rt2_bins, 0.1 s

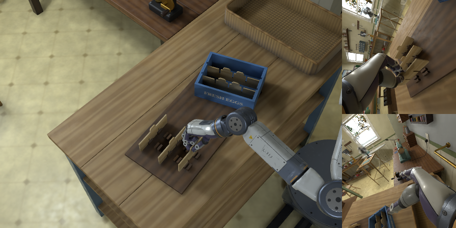R 507 -34 379, 33 82 -46, 92 -40 -4, 96, tips 15 -12 123, 21 106 124, 4 106 125, -13 107 122, -28 104 102. L 371 592 112, 2 46 -89, -99 -9 -7, 0, tips 15 -39 124, 24 -54 125, 6 -54 125, -10 -40 63, -21 -39 57. Base. Camera -73 1066 1281, 42 -37 -83, -71 -70 -5

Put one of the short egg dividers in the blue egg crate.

0 128 128 128 128 128 128 0 128 128 128 128 128 128 128 128 128 128 128 128 128 128 128 129 120 143 127 128 129 254 128 128 128 128 128 128 128 128 128 128 128 128 129 127 127 128 128 128
